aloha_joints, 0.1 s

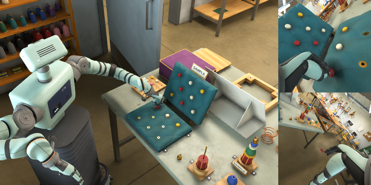R joints 55 120 -35 130 113 -66 61, 400 -357 311, 0 1 -100, 100 0 0, 81, tips 13 -10 103, 18 89 104, 3 90 105. L joints 18 52 -10 108 53 -96 83, 493 401 50, 2 1 -100, -87 -48 -2, 0, tips 13 -34 103, 18 -45 104, 3 -47 104. Torso joints 242. Base. Camera 863 -737 1255, -30 67 -68, 92 40 -1
[0.317, 0.908, -0.175, 1.879, 0.927, -1.674, 1.451, 0.00, 0.013, -0.034, 0.103, 0.018, -0.045, 0.104, 0.003, -0.047, 0.104, 0.962, 2.089, -0.614, 2.270, 1.972, -1.145, 1.062, 1.00, 0.013, -0.010, 0.103, 0.018, 0.089, 0.104, 0.003, 0.090, 0.105, 0.242, 0.000, 0.000, 0.000]

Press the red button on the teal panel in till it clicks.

[0.312, 0.904, -0.182, 1.866, 0.925, -1.664, 1.443, 0.00, 0.014, -0.038, 0.101, 0.018, -0.043, 0.103, 0.003, -0.047, 0.104, 0.962, 2.077, -0.599, 2.266, 1.976, -1.168, 1.074, 1.00, 0.013, -0.010, 0.103, 0.018, 0.089, 0.104, 0.003, 0.090, 0.105, 0.241, 0.000, 0.000, 0.000]
